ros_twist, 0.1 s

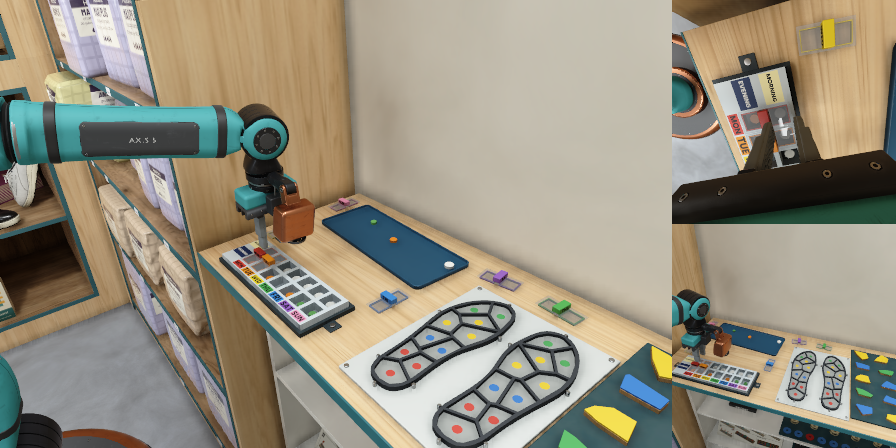R 610 -35 53, -1 9 -100, 99 11 0, 26. Camera 327 -867 523, 41 79 -46, 87 -49 -7

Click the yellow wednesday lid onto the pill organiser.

twist: {linear: {x: 0.114, y: 0.154, z: -0.008}, angular: {x: 0.55, y: 0.03, z: -0.06}}
gripper: {position: 0.026}
